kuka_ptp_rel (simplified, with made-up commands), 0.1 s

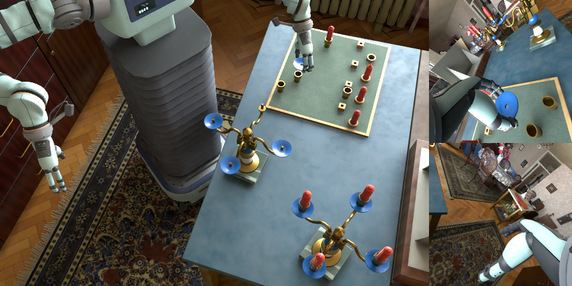R joints -29 90 31 125 84 -80 81, 359 -470 337, 1 0 -100, 90 -43 1, 81, tips 12 -8 104, 17 86 105, 4 87 105. L joints -14 45 5 122 68 -74 20, 346 360 149, 2 -1 -100, -96 27 -2, 52, tips 13 -7 104, 20 -72 105, 5 -71 105. Torso joints 352. Base. Camera 986 -366 1258, -44 24 -87, 57 82 -6

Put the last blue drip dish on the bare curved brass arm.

L: PTP_REL {A1 3.51, A2 -0.27, A3 -2.66, A4 1.05, A5 -0.65, A6 -2.91, A7 4.31}
L: GRIP(37.7)
